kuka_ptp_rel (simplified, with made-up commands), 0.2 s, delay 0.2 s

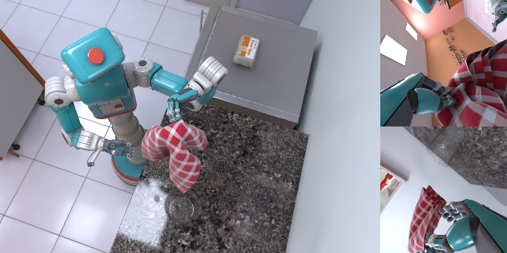R joints 18 9 -23 139 -135 42 9, 315 21 1199, 51 39 76, 21 81 -55, 34, tips 10 9 82, 14 53 83, 3 53 83, -8 54 80, -19 55 72. L joints 106 39 -9 73 98 -95 -67, 335 188 1410, 85 -38 -37, 26 90 -34, 0, tips 10 -23 83, 14 -33 83, 2 -32 84, -8 -30 79, -17 -30 72. Torso joints 431. Camera 614 129 2122, -34 12 -93, 27 96 3

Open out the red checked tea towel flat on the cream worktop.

R: PTP_REL {A1 1.86, A2 -5.36, A3 -1.64, A4 0.29, A5 -4.48, A6 3.30, A7 12.60}
R: GRIP(34.1)
L: PTP_REL {A1 -0.11, A2 0.03, A3 0.04, A4 0.16, A5 0.02, A6 0.03, A7 0.06}
